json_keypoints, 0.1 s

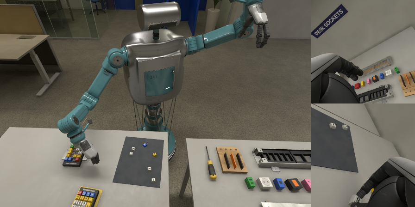R 462 -467 70, 0 -1 -100, 91 40 0, 3, tips 15 34 124, 16 59 125, 7 44 63. L 397 319 530, 0 0 -100, -100 0 0, 96, tips 15 12 123, 21 -106 124, 4 -106 125. Base. Camera 939 -332 819, -69 26 -68, 35 94 0
{"right": {"points": [461.7, -465.9, 190.1, 451.8, -471.2, 70.1, 472.6, -462.0, 70.1], "thumb": [15.3, 33.7, 123.8], "index": [15.8, 58.6, 125.1], "middle": [6.8, 44.1, 63.5]}, "left": {"points": [396.8, 319.8, 650.2, 338.5, 319.4, 530.4, 454.5, 319.5, 530.0], "thumb": [15.1, 12.0, 123.1], "index": [21.2, -105.7, 124.2], "middle": [4.1, -106.2, 125.3]}, "base": [0.0, 0.0, 0.000]}

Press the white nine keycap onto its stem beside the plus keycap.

{"right": {"points": [415.3, -514.6, 189.9, 405.3, -515.6, 69.9, 425.3, -514.1, 69.9], "thumb": [16.2, 43.7, 120.2], "index": [17.6, 49.4, 121.5], "middle": [6.6, 44.0, 63.9]}, "left": {"points": [397.0, 319.9, 649.9, 338.6, 319.6, 530.0, 454.6, 319.8, 529.7]}, "base": [0.0, 0.1, 0.000]}
